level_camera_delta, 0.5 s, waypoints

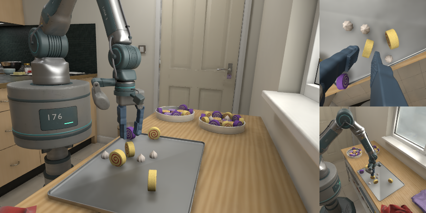R -106 251 642, 0 100 -1, -89 0 -46, 31. Base. Camera 335, 1 23 97, 100 -3 0

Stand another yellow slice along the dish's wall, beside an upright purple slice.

R505537502500502500500 B500500500
